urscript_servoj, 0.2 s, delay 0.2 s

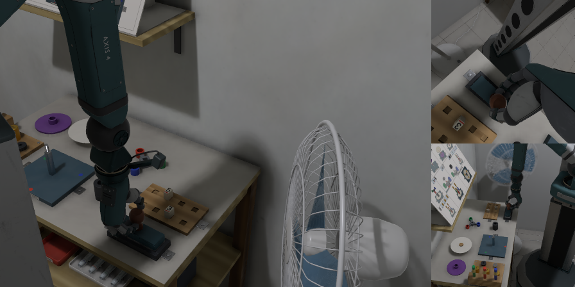R joints 81 47 130 3 166, 112 -361 79, 24 -56 -80, -31 73 -61, 27, tips 15 24 124, 24 66 125, 6 65 125. Torso joints 777. Camera -525 -35 785, 62 -52 -59, -62 -79 4
servoj([1.4093, 0.8158, 2.2769, 0.0436, 2.8989])
rq_move(184)
set_thumb([0.015, 0.024, 0.124])
set_index([0.024, 0.066, 0.125])
set_middle([0.006, 0.065, 0.125])
set_torso([0.777])

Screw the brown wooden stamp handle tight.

servoj([1.4090, 0.8191, 2.2714, 0.0489, 2.8929])
rq_move(150)
set_thumb([0.015, 0.016, 0.124])
set_index([0.024, 0.075, 0.125])
set_middle([0.006, 0.074, 0.125])
